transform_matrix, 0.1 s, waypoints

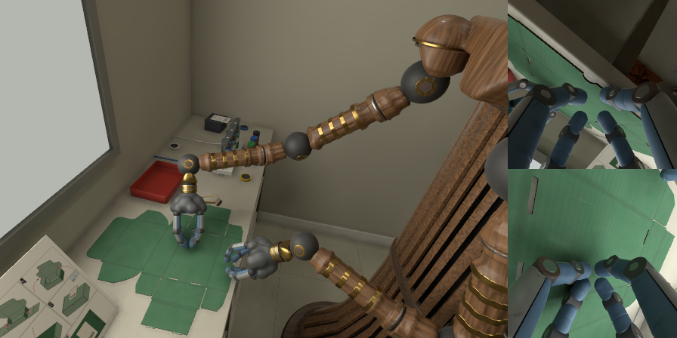R 734 -10 25, -17 58 -80, 50 75 44, 13, tips 0 -15 177, 18 0 179, 0 18 179, -17 0 178. L 557 54 35, 71 -15 -69, -67 14 -73, 31, tips 0 27 180, 23 0 179, 0 -24 179, -23 0 179. Base. Camera 501 673 846, 4 -83 -56, -98 -13 12
right matrix: -0.851 0.496 -0.172 0.734 0.320 0.750 0.579 -0.010 0.416 0.438 -0.797 0.025; gripper: 0.013; thumb: 0.000 -0.015 0.177; index: 0.018 0.000 0.179; middle: 0.000 0.018 0.179; ring: -0.017 0.000 0.178
left matrix: -0.202 -0.673 0.711 0.557 -0.979 0.137 -0.149 0.054 0.004 -0.726 -0.687 0.035; gripper: 0.031; thumb: 0.000 0.027 0.180; index: 0.023 0.000 0.179; middle: 0.000 -0.024 0.179; ring: -0.023 0.000 0.179
base: 0.000 0.000 0.000

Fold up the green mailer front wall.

right matrix: -0.849 0.495 -0.186 0.729 0.320 0.761 0.565 -0.009 0.421 0.420 -0.804 0.010; gripper: 0.042; thumb: 0.000 -0.043 0.188; index: 0.018 0.001 0.179; middle: 0.000 0.017 0.179; ring: -0.041 -0.005 0.187
left matrix: -0.204 -0.634 0.746 0.564 -0.979 0.135 -0.153 0.055 -0.004 -0.761 -0.649 0.035; gripper: 0.028; thumb: 0.000 0.024 0.179; index: 0.023 0.000 0.178; middle: 0.000 -0.023 0.178; ring: -0.023 0.000 0.178
